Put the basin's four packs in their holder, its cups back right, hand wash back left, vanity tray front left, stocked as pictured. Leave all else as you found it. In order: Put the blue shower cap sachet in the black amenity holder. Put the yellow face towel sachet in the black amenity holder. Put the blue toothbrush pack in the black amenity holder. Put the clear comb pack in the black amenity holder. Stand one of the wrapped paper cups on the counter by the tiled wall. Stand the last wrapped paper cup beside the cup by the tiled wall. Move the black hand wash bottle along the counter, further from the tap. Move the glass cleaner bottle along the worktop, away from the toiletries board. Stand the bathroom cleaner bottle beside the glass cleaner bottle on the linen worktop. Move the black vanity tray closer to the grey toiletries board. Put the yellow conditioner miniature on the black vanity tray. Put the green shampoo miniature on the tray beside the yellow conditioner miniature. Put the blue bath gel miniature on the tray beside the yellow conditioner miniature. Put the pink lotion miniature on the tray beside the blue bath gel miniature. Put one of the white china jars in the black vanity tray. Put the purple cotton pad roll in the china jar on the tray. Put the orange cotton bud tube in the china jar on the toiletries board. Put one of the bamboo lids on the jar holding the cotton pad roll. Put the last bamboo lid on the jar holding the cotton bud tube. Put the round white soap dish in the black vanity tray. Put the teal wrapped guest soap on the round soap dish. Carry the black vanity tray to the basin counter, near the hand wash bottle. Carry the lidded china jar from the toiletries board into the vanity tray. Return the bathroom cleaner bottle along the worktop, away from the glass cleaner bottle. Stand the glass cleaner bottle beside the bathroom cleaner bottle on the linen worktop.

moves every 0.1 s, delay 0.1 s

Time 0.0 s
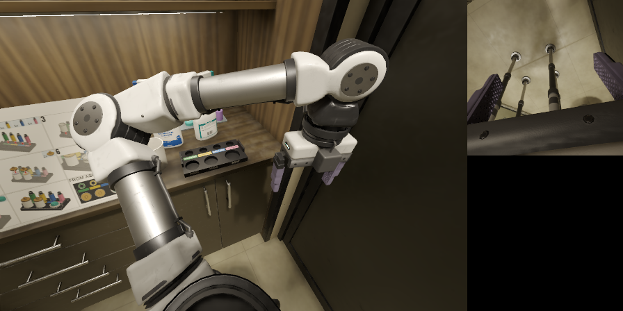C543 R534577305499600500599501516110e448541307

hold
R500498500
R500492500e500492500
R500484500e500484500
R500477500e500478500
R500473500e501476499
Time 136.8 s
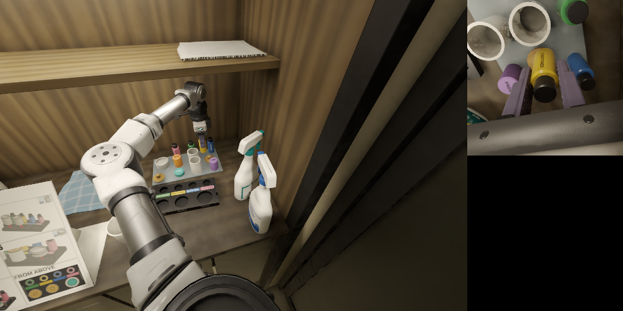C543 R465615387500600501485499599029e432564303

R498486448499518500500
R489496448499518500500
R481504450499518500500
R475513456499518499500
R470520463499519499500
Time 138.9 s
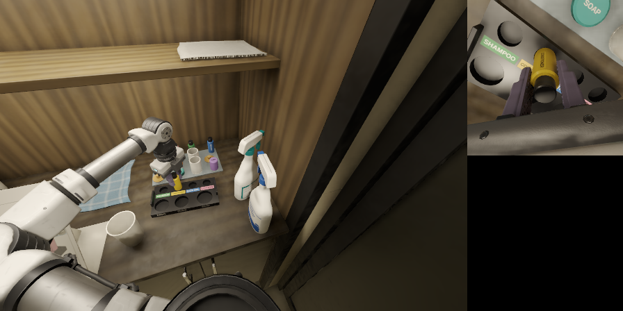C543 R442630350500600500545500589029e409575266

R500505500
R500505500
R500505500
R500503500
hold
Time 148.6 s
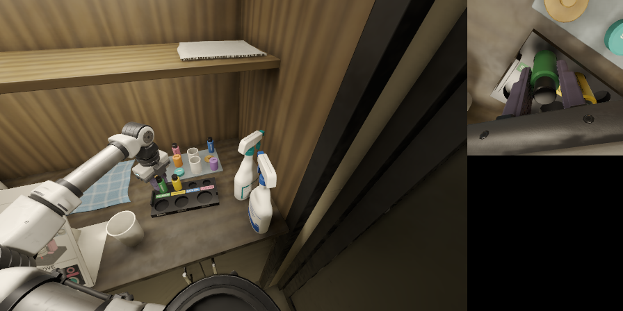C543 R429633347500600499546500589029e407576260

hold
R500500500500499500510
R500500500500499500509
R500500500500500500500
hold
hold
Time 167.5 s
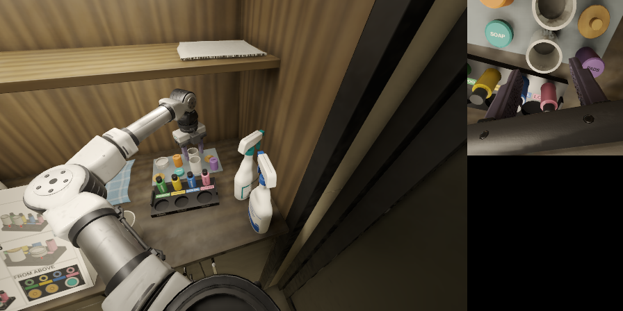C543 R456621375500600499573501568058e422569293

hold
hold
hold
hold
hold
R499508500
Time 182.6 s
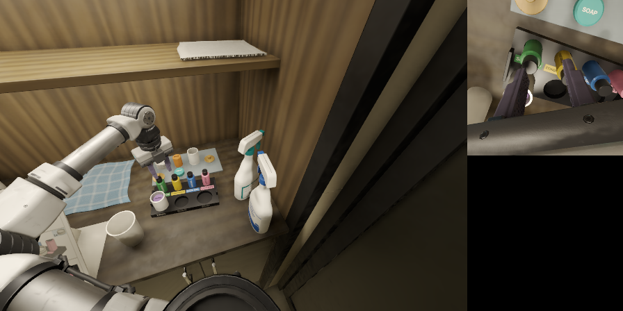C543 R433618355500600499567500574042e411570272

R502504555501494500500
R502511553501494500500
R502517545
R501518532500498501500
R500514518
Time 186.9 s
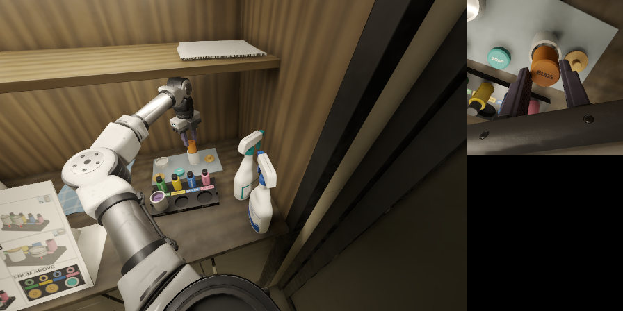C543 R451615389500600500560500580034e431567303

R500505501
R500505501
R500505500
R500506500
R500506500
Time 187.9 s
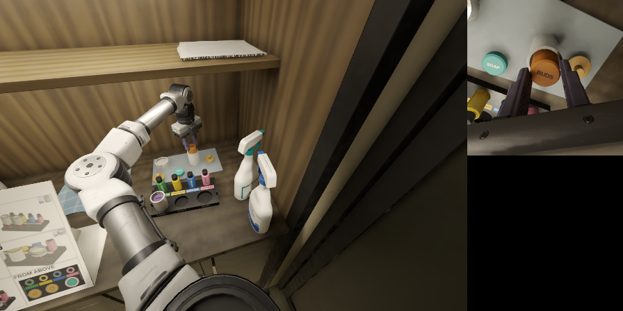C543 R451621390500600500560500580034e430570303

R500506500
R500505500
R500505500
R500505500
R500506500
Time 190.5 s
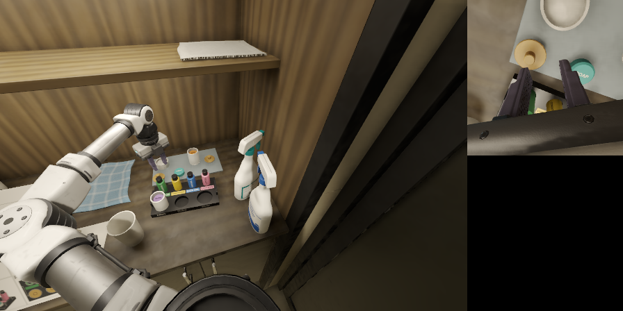C543 R420629365500600500560500580032e412576275

R492512493
R497504498
hold
hold
R500507500
R501514500
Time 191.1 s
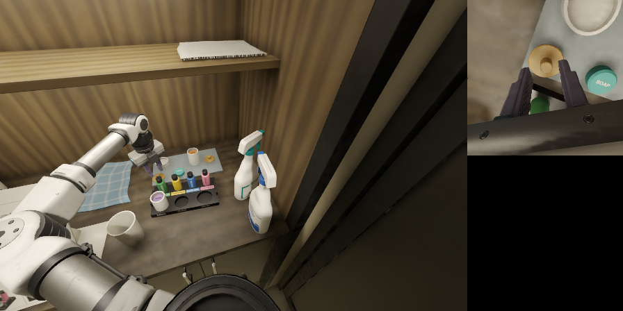C543 R418633363500600500560500580032e411578273

R501516500
R501513500
R500508500
hold
hold
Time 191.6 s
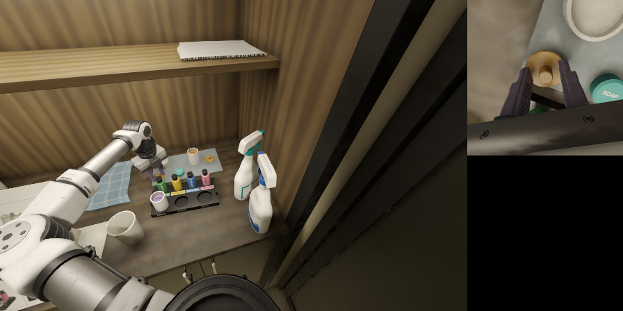C543 R418639363500600500560500580032e411580273

R500499500500500500478
hold
hold
hold
hold
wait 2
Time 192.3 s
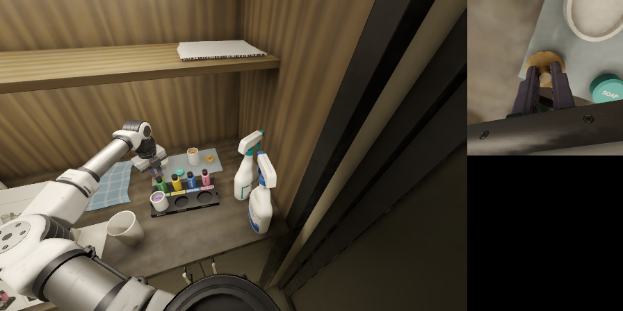C543 R418639363500600500560500580015e411580273

hold
R501488498
R502473496
R503458493
R505453489499500499500
R508455481499502499500
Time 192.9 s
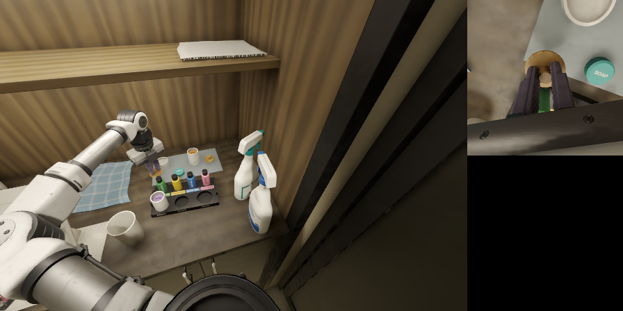C543 R419624360500600500560500580015e411573271

R512463471500505500500
R516478460500507500500
R519493453499509499500e491502462
R520506452499509499500
R518514456499508500500
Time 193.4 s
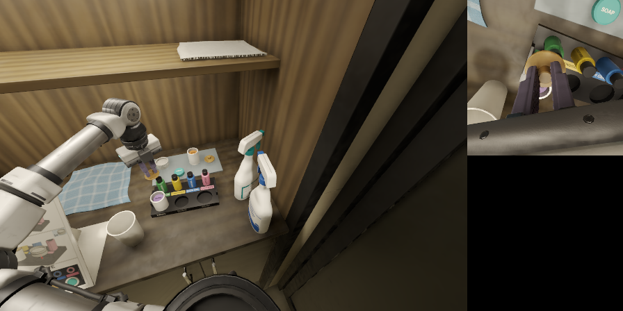C543 R428614340500600500570500571015e407569253

R514518467500505500500
R509519480
R504513491499501499500
hold
R500501500
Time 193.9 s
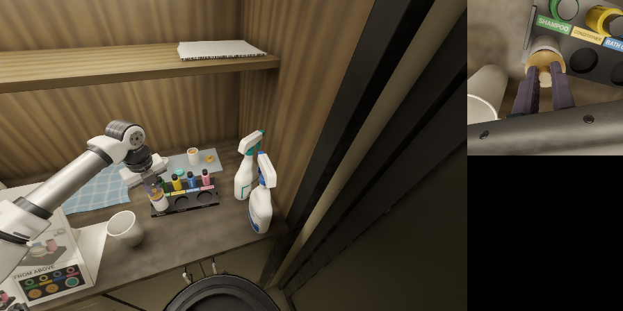C543 R432621330500600500573500568015e406573245

hold
hold
R500502500
R500504500
R500506500
R500506500
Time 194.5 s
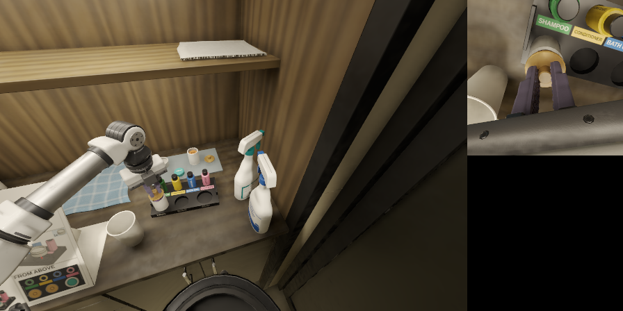C543 R432622330500600500574500568015e406574245

R500506500
R500505500
R500503500
hold
hold
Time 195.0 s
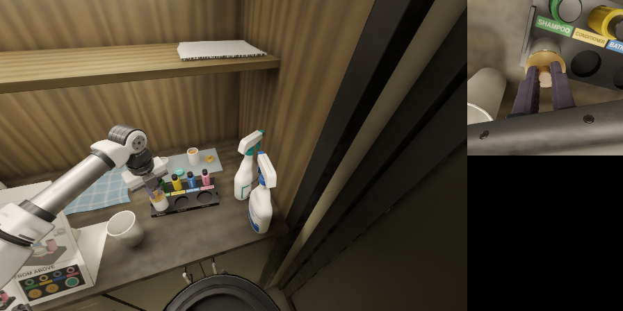C543 R432624330500600500573500568015e406575245

R500503500
R500504500
R500504500
hold
hold
R500502500
R500501500500500500511
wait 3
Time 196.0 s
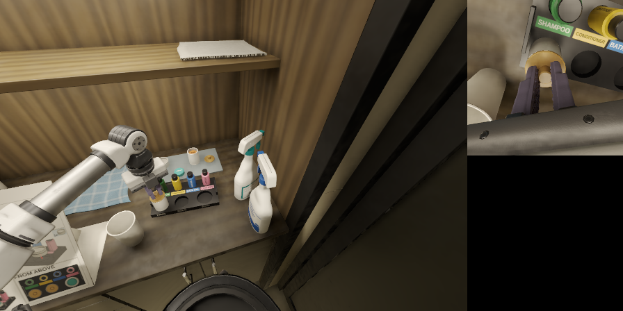C543 R432624330500600500573500568020e406575245

hold
hold
R500497500
R500485500
R502474504
R512477520
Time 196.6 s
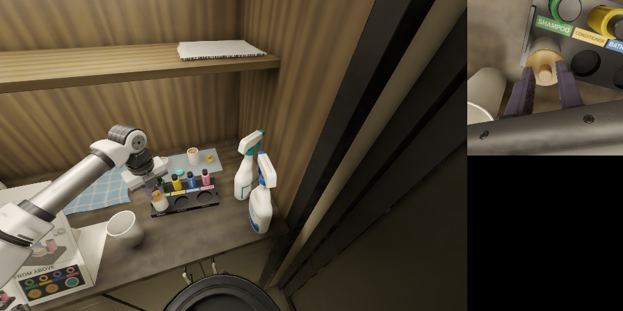C543 R432621330500600500573500568026e406572245

R523487538
R529495548
R530499549500500500506
R530500548
R529500549
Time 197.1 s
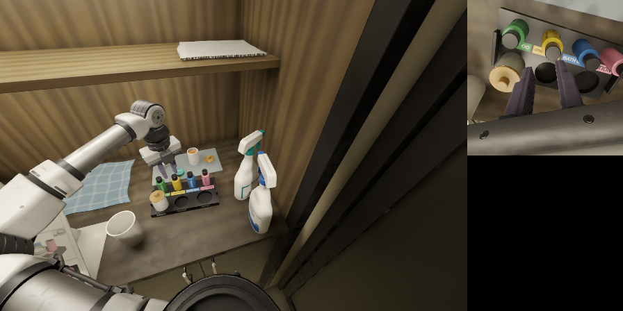C543 R445615351500600499573500568026e412568272

R529500550
R530500550501499500500
R530500549
R529501549
R528503549
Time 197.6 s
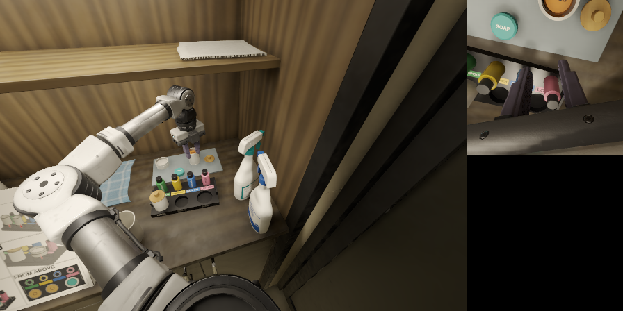C543 R460615377500600499573500568032e426567298

R526506545
R517515529
R507521512
R500516502
R499507500
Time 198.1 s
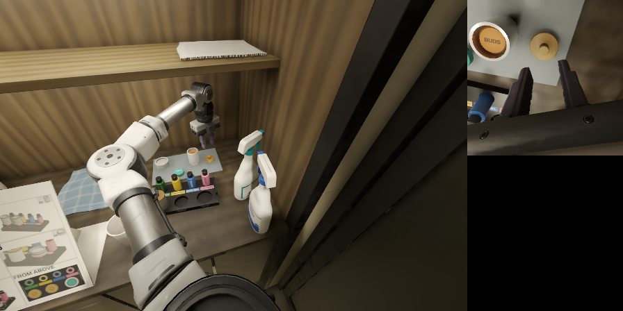C543 R469622392500600499573500568032e436571309

hold
hold
R499510500
R499521500
R498528500
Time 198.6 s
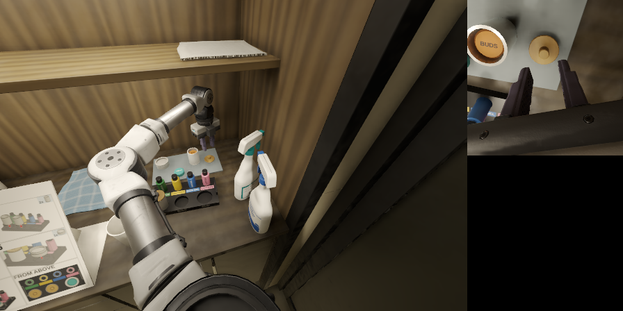C543 R469625392500600500573500568032e436573309

R499529501
R499526501
R500522500
R500513500
R500504500
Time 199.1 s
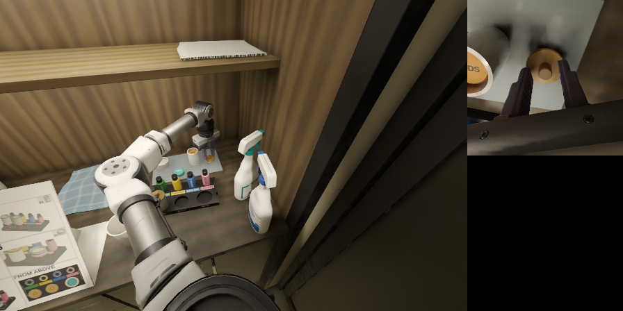C543 R468639392500600500573500568032e435579309

hold
R500500500500500500479
R500500500
hold
hold
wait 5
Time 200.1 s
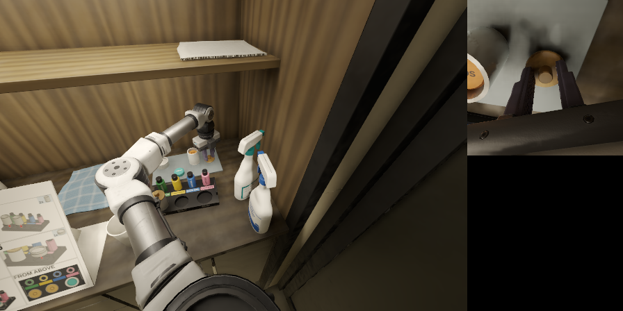C543 R468639392500600500573500568015e435579309

hold
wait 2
R500489500
R500477500
R499465500
R497459499
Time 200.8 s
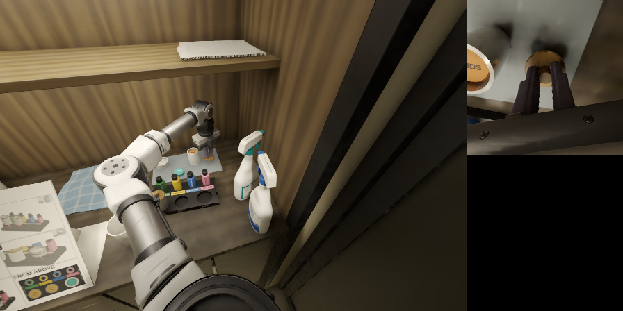C543 R468631392500600500573500568015e435574309

R489460498
R478467496
R467482495
R462496495
R470507496
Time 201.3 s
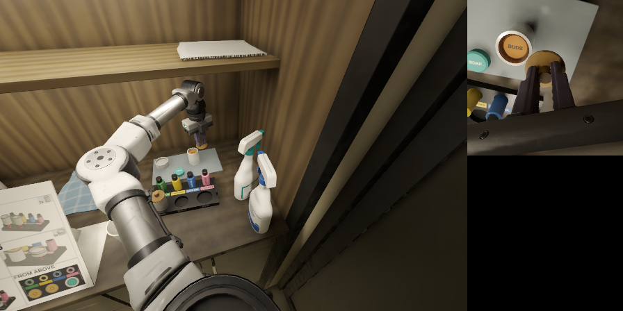C543 R456617390500600500573500568015e432568304

R482512497
R493509499500501501500
hold
hold
hold
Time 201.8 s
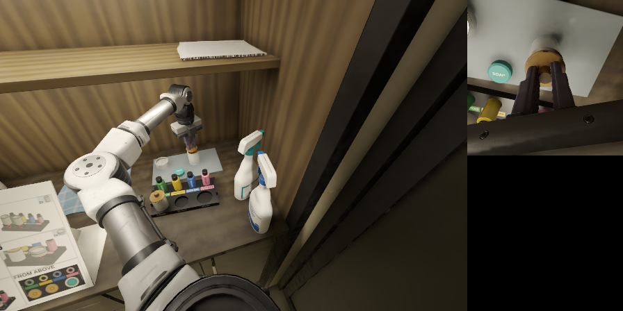C543 R451620390500600500573500568015e430569303

hold
R500502499
R501504499
R500506499
R500506500
R500506500
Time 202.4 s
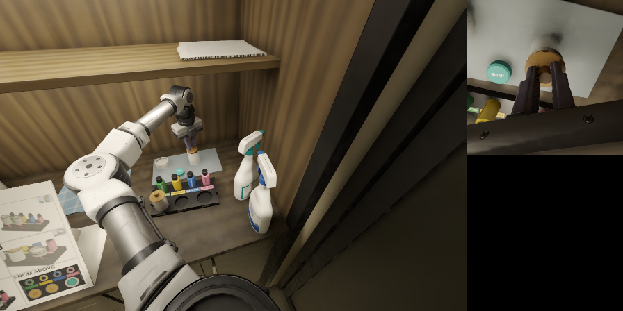C543 R451622389500600500573500568015e430570302

R500505500
R500503500
R500502500
hold
hold
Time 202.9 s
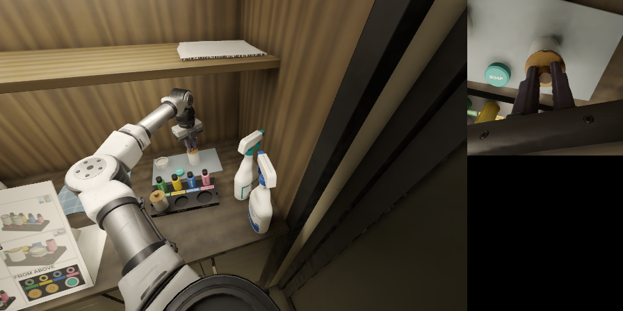C543 R451624389500600500573500568015e430571302

R500503500
R500504500
R500504500
hold
hold
R500503500
R500501500500500500511
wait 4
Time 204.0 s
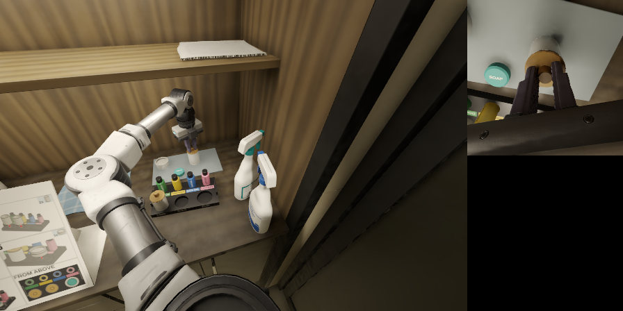C543 R451624389500600500573500568026e430571302

hold
R500498500
R499487500
R495475500500499500500
R479476497500494500500
R461486493500488500500
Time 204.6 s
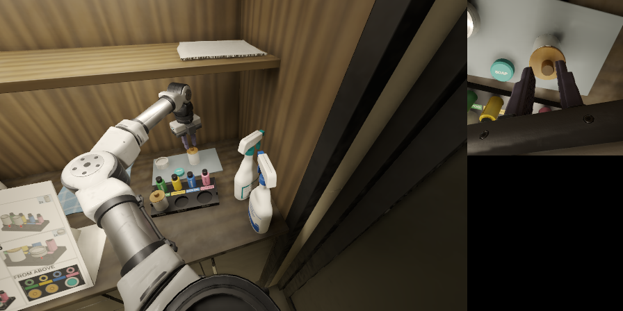C543 R448616389500600500571500570026e429568301

R448495491500485499500
R445498491500484499540
R444501491500484500500
R448506492500485501500
R464524494500490501500
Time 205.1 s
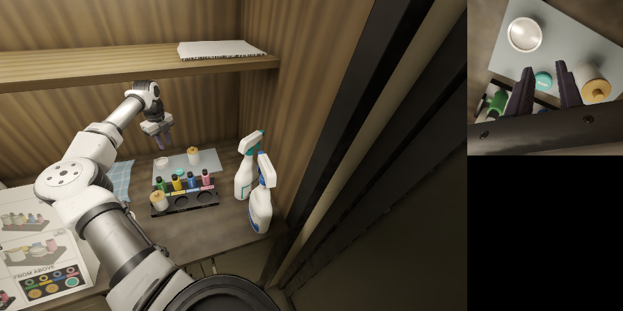C543 R418617384500600500547500588033e424567295

R483540497500496500500
R495541499500499500500
R499531500
R501516500
hold
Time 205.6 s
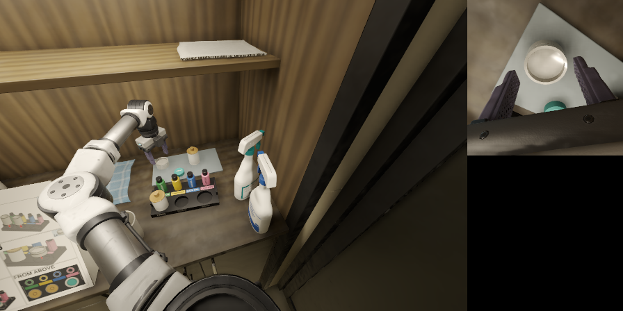C543 R416632383500600500545500589066e422575293

hold
R500500501
hold
hold
R501506499e499506500
R501512499e499509500
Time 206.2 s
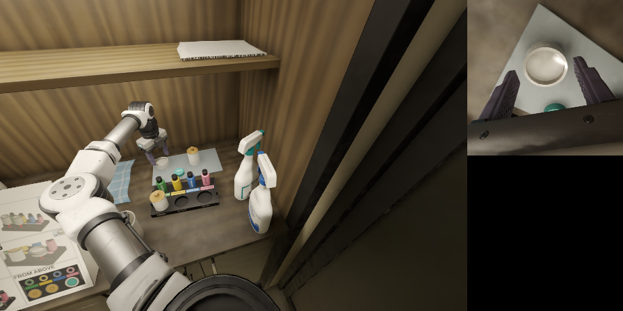C543 R416633383500600500545500589066e422576293

R501514500e499510499
R501510500e500506500
R501505500
R500503500
hold
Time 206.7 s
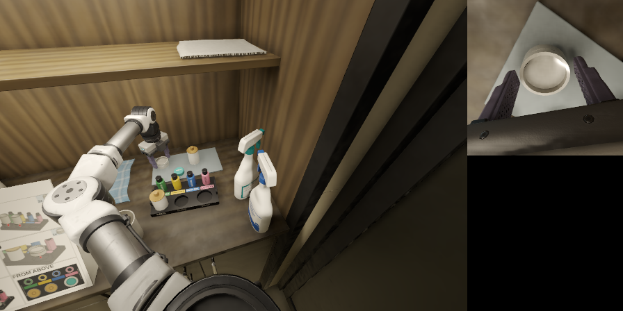C543 R416636383500600500545500589066e422578293

R500500499500500500485
hold
hold
hold
hold
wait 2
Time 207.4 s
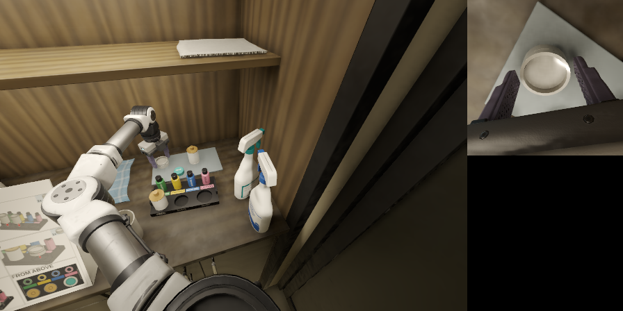C543 R416636383500600500545500589062e422578293

hold
hold
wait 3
R500487500
R500472500
R502457499
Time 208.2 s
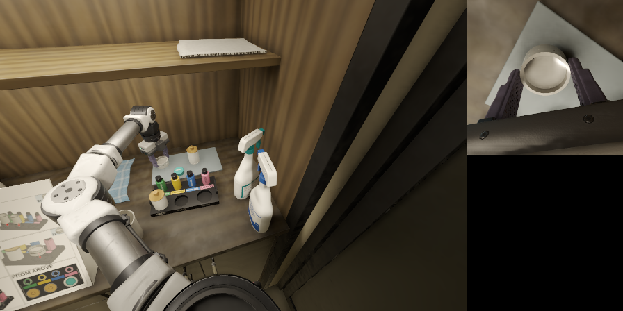C543 R416633383500600500545500589056e422575293

R506452496
R516456487
R527468477
R536482469
R541494465
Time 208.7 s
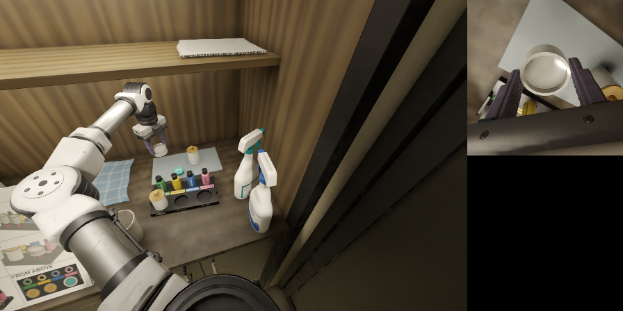C543 R427612375499600501545500589056e419565286

R543500464
R543501464
R543500464
R543500464
R543501464499500499500
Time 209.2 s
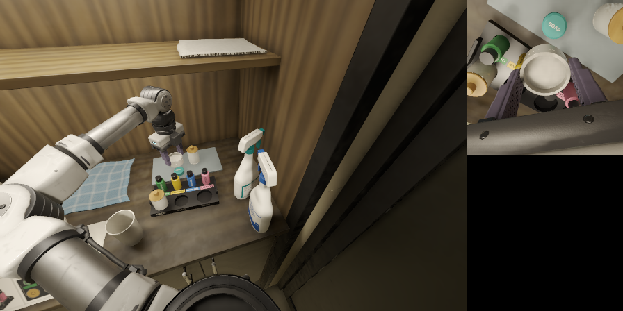C543 R449612356499600501545500589056e413563274

R543502464
R541507465
R538515468
R528530477
R517542487
